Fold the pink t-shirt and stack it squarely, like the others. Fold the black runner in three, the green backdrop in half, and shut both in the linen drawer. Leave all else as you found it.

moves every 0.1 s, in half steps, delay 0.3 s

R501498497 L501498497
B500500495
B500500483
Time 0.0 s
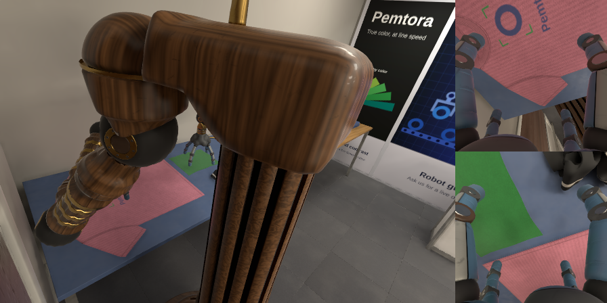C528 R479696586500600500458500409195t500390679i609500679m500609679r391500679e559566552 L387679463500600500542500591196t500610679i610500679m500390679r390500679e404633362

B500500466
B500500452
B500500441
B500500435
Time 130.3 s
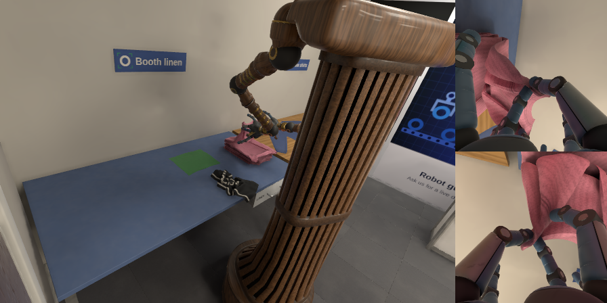C528 R591666701430527566432446450001t500492677i556500682m502513679r385500677e708612582 L555666664440535572423450460000t500509679i616500677m497490678r384500677e526569591

R517522477506500506500 L517522475506500506500e526544478
R519522476506500506500 L518524474509500507500
R519522476507500508500 L519522476509500507500
R519522476509500507500 L521522475506500506500e531540478
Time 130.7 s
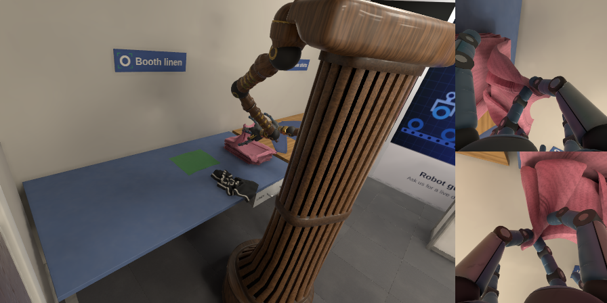C528 R594670698429522567434446448002t500492677i551500679m502513679r385500677e707614577 L558670661439530573425449458000t500509679i616500677m497490678r384500677e530576588

R518520474508500506500 L519520476506500506500e521546469
R518518474506500506500 L518520474508502506500e523550464
R518518474507500508500 L518518472509502507500e525546463
R521518475506500506500 L520518472507500508500e531538468
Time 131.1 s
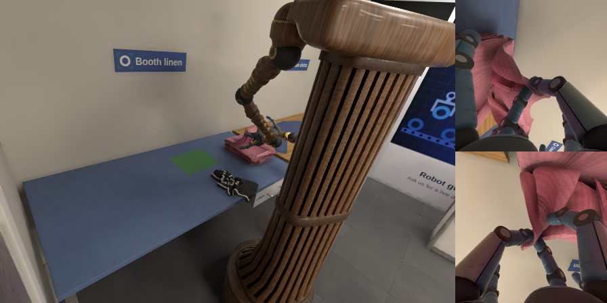C528 R598675693428515568437445445002t500492677i551500679m502513679r385500677e704618570 L562675657437522575428448455000t500509679i616500677m497490678r384500677e537584584

R520518474506500506500 L520518474506500506500e533538469
R521514475508500506500 L521516475508500506500e530536466
R520516474506500506500 L522516473506502506500e534532471
R520514474506500506500 L521516471506502506500e537524478
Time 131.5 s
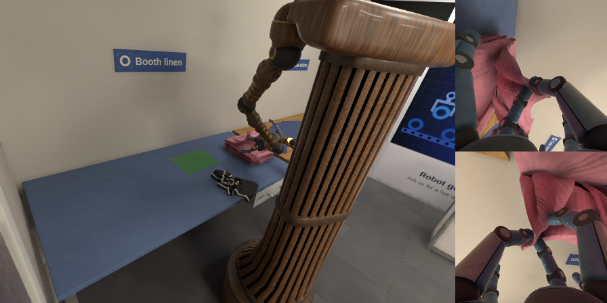C528 R603679687428507569440445442002t500492677i551500679m502513679r385500677e702620563 L567679651436514576431446452000t500509679i616500677m497490678r384500677e544596574

R522512473506500506500 L520514474506500506500
R522512473506500506500 L522514473506500506500
R522512473506500506500 L522512473506500506500
R518510474506500506500 L520510474506500504500
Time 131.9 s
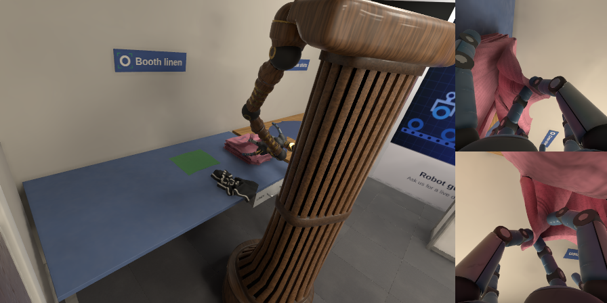C528 R607683683428501569442446440002t500492677i551500679m502513679r385500677e700621560 L572683646436508576433446450000t500509679i616500677m497490678r384500677e549601570

R517506477506500506500 L517508477506500504500
R512504481 L513506483
R508502487503498501500 L508504487503500501500
R504500494503500501500
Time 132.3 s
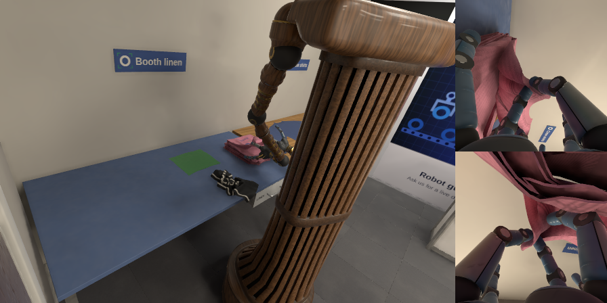C528 R612686678428494569444446437001t500492677i551500679m502513679r385500677e699622558 L577685641436502577435445447000t500509679i616500677m497490678r384500677e558605566

hold
hold
hold
hold
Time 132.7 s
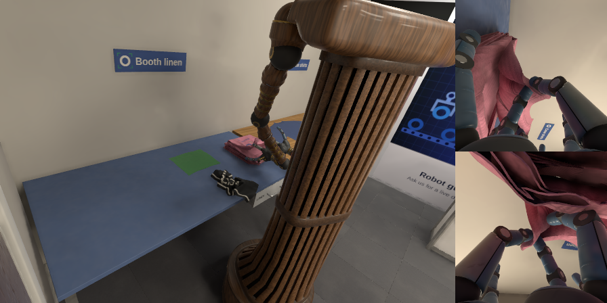C528 R615686675428491569445446436001t500492677i551500679m502513679r385500677e698622557 L579687639436499577436446446000t500509679i616500677m497490678r384500677e562606563

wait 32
Rt500490502m498508501
Rt500488501
Rt500487501m498508501
Rt500487500m499508500
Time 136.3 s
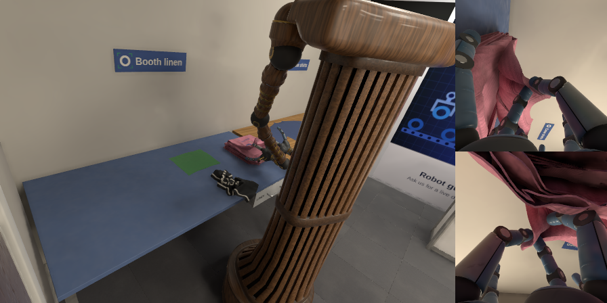C528 R615687675428491569445446436002t500492677i551500679m502513679r385500677e698622557 L579686639436499577436446446000t500508679i616500677m497489678r384500677e562606563

Rt500487499m500508500
Rt500486500m500508500
Rt500482501m500508499
Rt500486502m500508499
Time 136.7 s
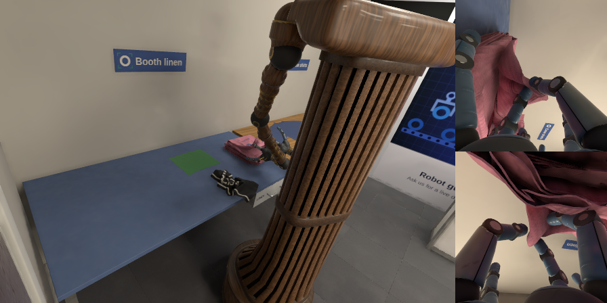C528 R615687675428491569445446436030t500473677i551500679m500523679r385500677e698622557 L579686639436499577436446446000t500508679i616500677m497489678r384500677e562606563

Rm500508499
Rm500510500
Rm500512501
hold
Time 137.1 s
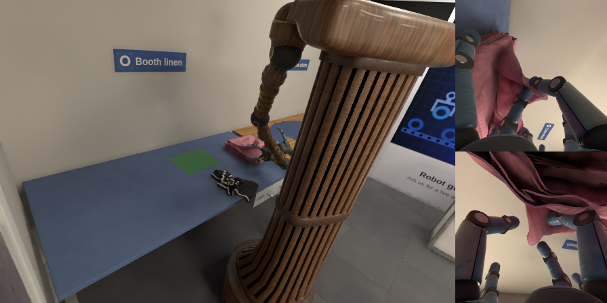C528 R615687675428491569445446436055t500457679i551500679m500531678r385500677e698622557 L579686639436499577436446446000t500508679i616500677m497489678r384500677e562606563

hold
Lt500470477i501500499m503541466r500500499
Lt500486487i510500495m503524480r490500495
Lt500511497i523500486m503495496r480500488
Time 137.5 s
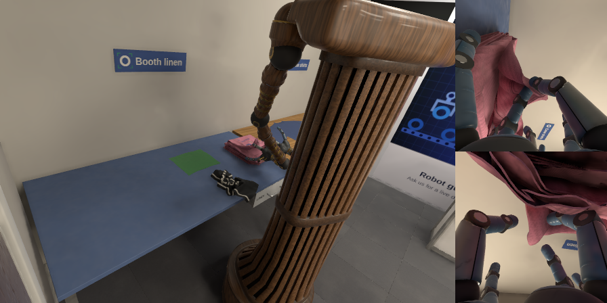C528 R615687675428491569445446436068t500455679i551500679m500543679r385500677e698622557 L579686639436499577436446446000t500508679i616500677m497489678r384500677e562606563

Lt500529503i522500486m503477501r477500486
Lt500527502i516500489m503473503r481500487
Lt500518502i511500492r487500490
Lt500503499m501491502
Li505500496
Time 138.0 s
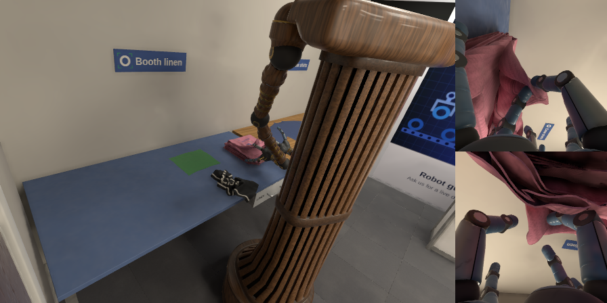C528 R615687675428491569445446436070t500455679i551500679m500544679r385500677e698622557 L579686639436499577436445446014t500519677i634500667m499485675r367500668e562606563

Lm500501500
Li501500499
hold
hold
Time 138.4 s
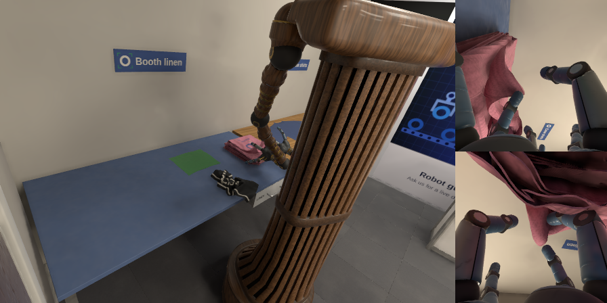C528 R615687675428491569445446436070t500455679i551500679m500544679r385500677e698622557 L579686639436499577436445446051t500535679i646500658m500465679r355500658e562606563

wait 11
R501496496
R504496492 L504498492
R509496488499500498500 L509498488
R515496482497500497500 L513498483497500499500
R519496476497500497500 L517496477497500497500
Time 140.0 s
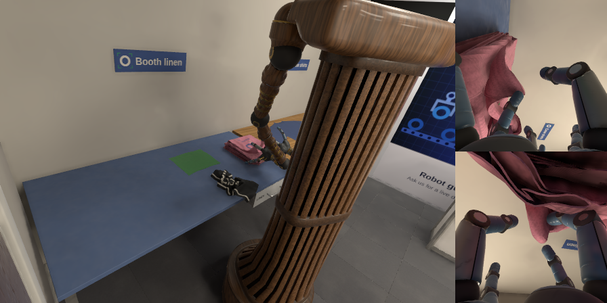C528 R615686675428491569445446436070t500455679i551500679m500544679r385500677e698622557 L579686639436499577436445446051t500535679i646500657m500465679r355500658e562606563

R520494474497498497500 L522494473496500495500
R521494471497498497500e550486491 L521494471496500495500
R523494470496500495500e556482497 L522496473497500497500
R523494470496500495500e554482496 L522496473497500497500
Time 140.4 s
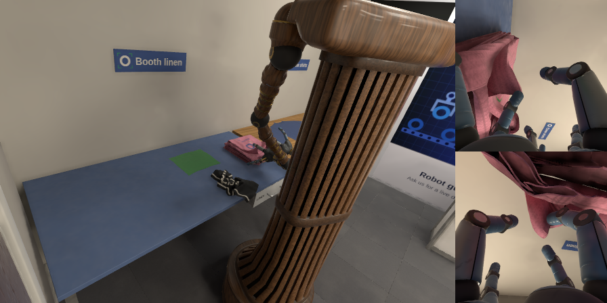C528 R618686671428494569444446437070t500455679i551500679m500544679r385500677e703622553 L582686635436502577435445447051t500535679i646500657m500465679r355500658e562607563

R522492473496498495500e552480496 L522492473494500496500
R521492475494498494500e555478499 L518492474494500494500
R521488475491500493500e559474498 L519490476492500490500
R518486474490500491500e560470495 L519488476490500489500
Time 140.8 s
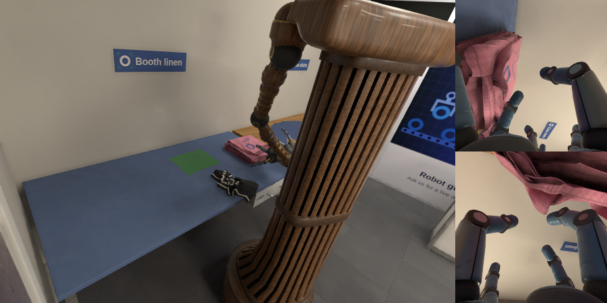C528 R624686666428499569442446439070t500455679i551500679m500544679r385500677e715618550 L588686629436506577433446449051t500535679i646500657m500465679r355500658e561607563

R519484476490498489500e558468496 L517486477488500490500
R519484476489498487500e554468498 L517486477488500490500e476504492
R518482479488500490500e552468498 L517482477490498489500e472510482
R515480478488500490500e548470498 L517480477490500489500e475510483
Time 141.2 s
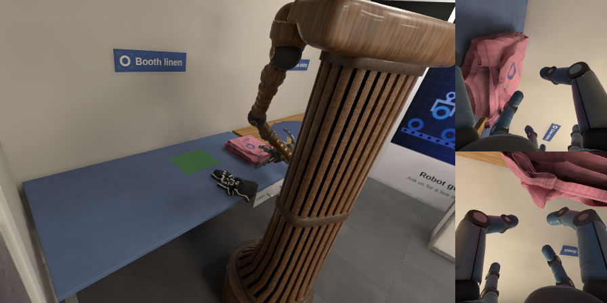C528 R629683660428510569438445444070t500455679i551500679m500544679r385500677e731611548 L593683624437519576429447454051t500535679i646500657m500465679r355500658e556606564

R514480480490500491500e539472497 L513482483490500491500e479506488
R512482485493498492500e531476497 L510484486493500492500e484504491
R509486488494498494500e524482502 L508486487496500495500e489504493
R505490490496500495500e518486504 L505490490497500497500e494502496
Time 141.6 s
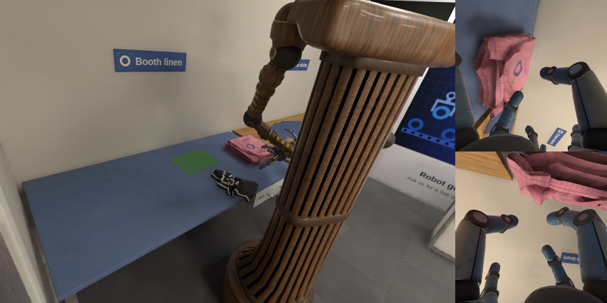C528 R632680656429521568434446448070t500455679i550500679m500544679r385500677e739606546 L597680620439529573425449458051t500535679i646500657m500465679r355500658e551607562

R502494493e511492507 Le497502497
Re505496507 L499498498
hold
hold
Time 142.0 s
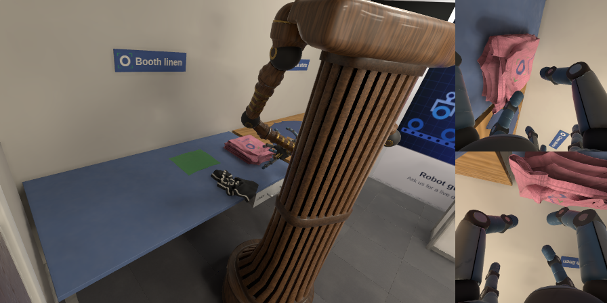C528 R634678654430527566432446450070t500455679i550500679m500544679r385500677e744602545 L598678618440535572423450460051t500535679i646500657m500465679r355500658e548608560

L496492495497500497500
L493484492493500492500
L486478490489500487500
L480472490485500486500
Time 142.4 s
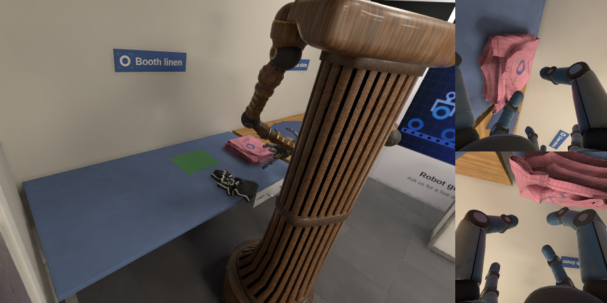C528 R634678654430527566432446450070t500455679i550500679m500544679r385500677e745602546 L598678618440535572423450460051t500535679i646500657m500465679r355500658e548608560

L473466490481500483500
L468464488478498480500
L466464487478498480500
L465468485478500480500
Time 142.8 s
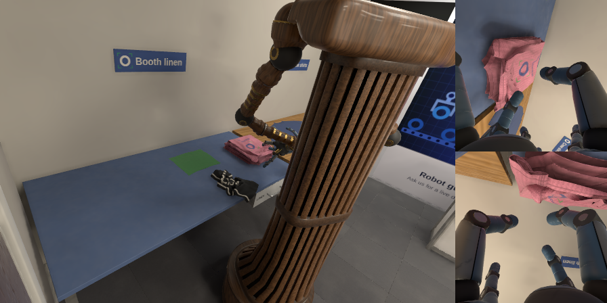C528 R634678654430527566432446450070t500455679i551500679m500544679r385500677e745602546 L595673616444548568418454465051t500535679i646500657m500465679r355500658e539606560

L461476486477498478500
L459482487477496478500
L457486486480492480500
L454490485482486479500
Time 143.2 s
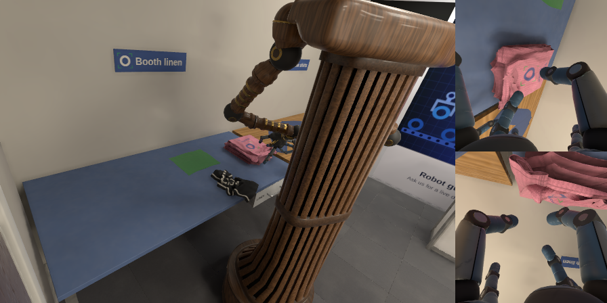C528 R634678654430527566432446450070t500455679i551500679m500544679r385500677e745602546 L589667613454567558412462473051t500535679i646500657m500465679r354500658e522601559

L453492487484484478500
L450494486482486481500
L444494486482486481500
L442494487482484479500
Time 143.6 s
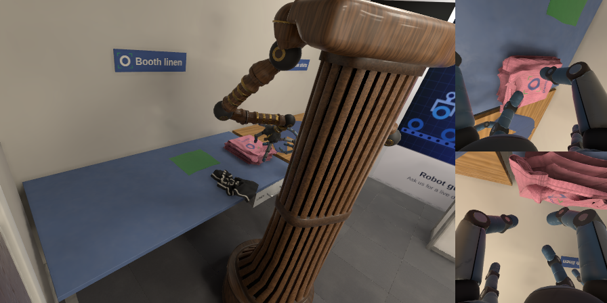C528 R634678654430527566432446450070t500455679i551500679m500544679r385500677e745602546 L579665610462581544408473471051t500535679i646500657m500465679r354500658e508599551

L440492487482484479500
L436494487482484479500
L434496488484486478500
L429496487484486478500
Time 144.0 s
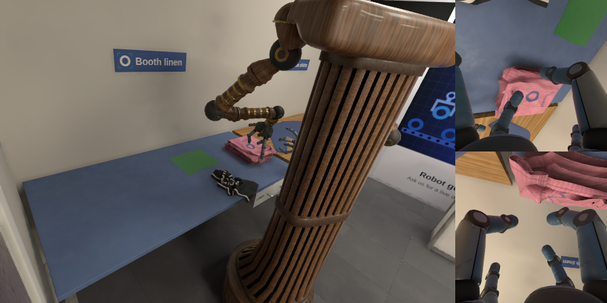C528 R634678654430527566432446450070t500455679i551500679m500544679r385500677e745602546 L566664606473592527409484462051t500535679i646500657m500465679r354500658e494596538

L427496486482486479500
L426496488482486481500
L432498488483486483500
R499498498 L439498490486488484500
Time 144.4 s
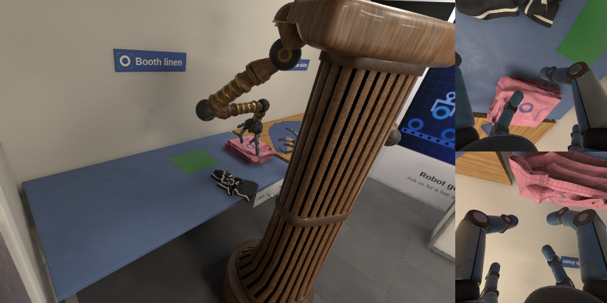C528 R634678654430527566432446450070t500455679i551500679m500544679r385500677e745602546 L554664604485598514411493455051t500535679i646500657m500465679r354500658e486593528

L454498491489492487500
L468498493493494492500
L483500495497496497500
L495498498
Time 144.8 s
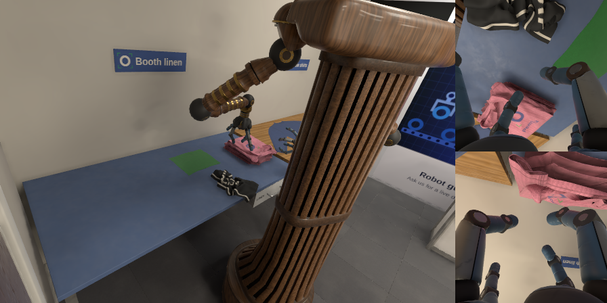C528 R634678654430527566432446450070t500455679i550500679m500544679r385500677e745602546 L539663601498600501415499447051t500535679i646500657m500465679r354500658e479590516

hold
hold
hold
hold
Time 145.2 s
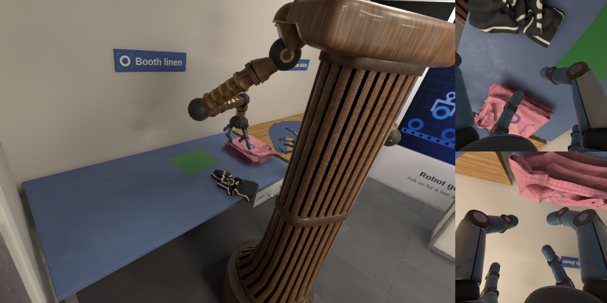C528 R634678654430527566432446450070t500455679i550500679m500544679r385500677e745602546 L537663601500600500416500445051t500535679i646500657m500465679r354500658e478589515

L501500497
L501502497
hold
hold
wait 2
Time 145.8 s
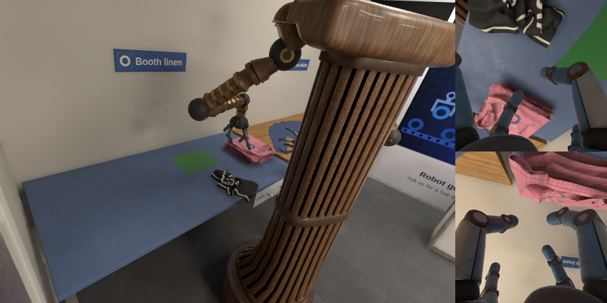C528 R634678654430527566432446450070t500455679i550500679m500544679r385500677e745602546 L537664601500600500416499445051t500535679i646500657m500465679r354500658e479590515

R501500497497500499500
R502502499496498499500
R502504499493498498500
R504508499490498497500
R506512500488498496500
R507512502486496497500
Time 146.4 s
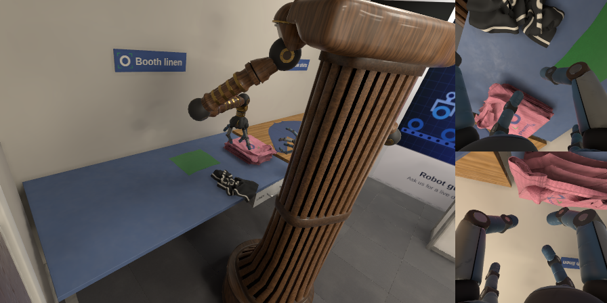C528 R634679654430529565432446451070t500455679i550500679m500544679r385500677e745601547 L537664601500600500416500445051t500535679i646500657m500465679r354500658e479590515

R505512502482496496500
R507514502478498493500
R507514502478498491500
R508512504478496491500
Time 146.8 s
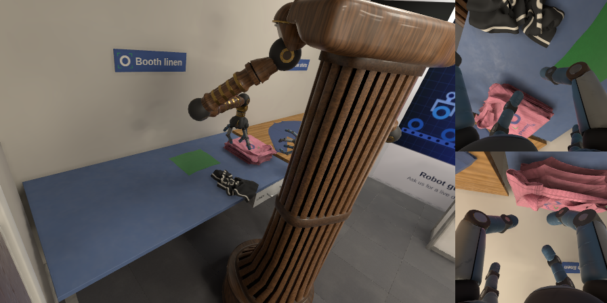C528 R636682655429539559431442456070t500455679i551500679m500544679r385500677e749597554 L537664601500600500416499445051t500535679i646500657m500465679r354500658e479590515

R508510506477496489500
R506508506474498488500
R505504507474498488500e509462571
R503500508474498486500e506456583
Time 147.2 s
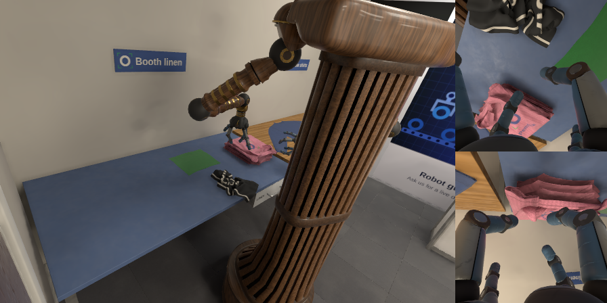C528 R637686655431553550428440465070t500455679i550500679m500544679r385500677e752592563 L537664601500600500416499445051t500535679i646500657m500465679r354500658e479590515

R503498509473498484500
R501492508473500484500
R497486510474500482500e491454582
R493480509476500481500e485450588
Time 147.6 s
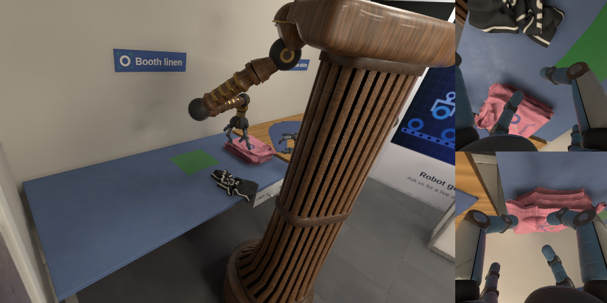C528 R638688657436567539423441475070t500455679i550500679m500544679r385500677e753586574 L537664601500600500416499445051t500535679i646500657m500465679r354500658e479589515

R490476508476500481500e479448588
R488470508477502478500e472448587
R484464508479502478500e466448584
R481462507482502479500e461450582
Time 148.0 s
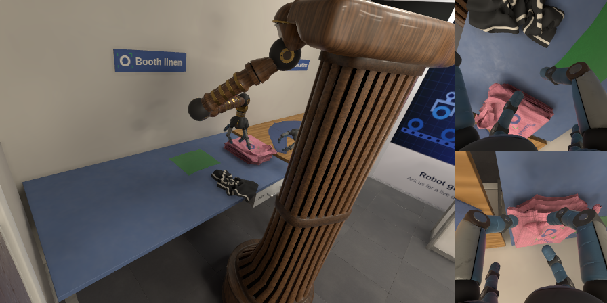C528 R638685659448582523415449488070t500455679i550500679m500544679r385500677e751574595 L537664601500600500416499445051t500535679i646500657m500465679r354500658e479590515

R479458506484502478500e455448582
R475454502486502478500e453450576
R475452501488502479500e448452569
R474450499490502478500e446454564
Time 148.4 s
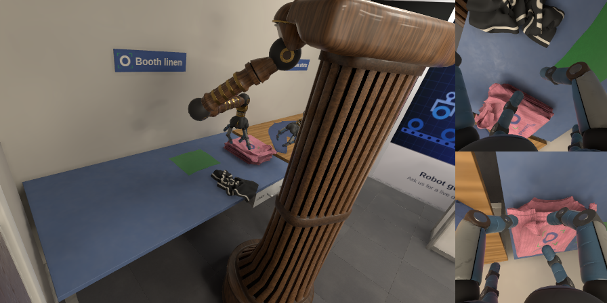C528 R635678660460591512408460495070t500455679i550500679m500544679r385500677e746565607 L537664601500600499416499445051t500535679i646500657m500465679r354500658e479589515

R473450497491502480500e445456560
R473450495493502481500e446456556
R475452494493500481500
R475452494494500483500
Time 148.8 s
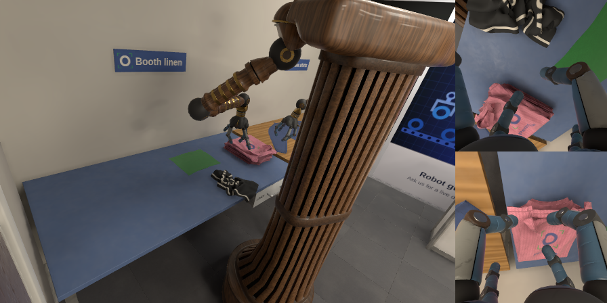C528 R630668661476597505403476500070t500455679i550500679m500544679r385500677e736555622 L537664601500600499416499445051t500535679i646500657m500465679r354500658e479589515

R476456494496502484500
R478460493497502486500
R482464492498500488500
R485470493499500490500e464474524
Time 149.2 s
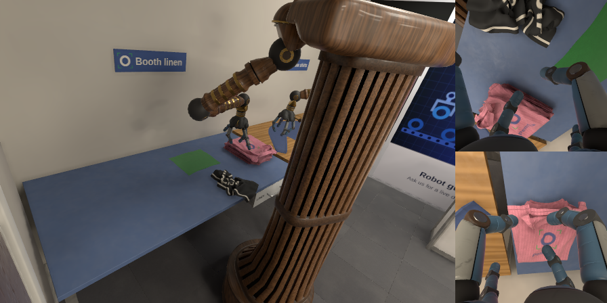C528 R625658660489599501401489502070t500455679i550500679m500544679r385500677e726546632 L537664601500600500416499445051t500535679i646500657m500465679r354500658e479589515

R487474494499500492500
R489480493500500494500
R495486493501500496500
R499492496
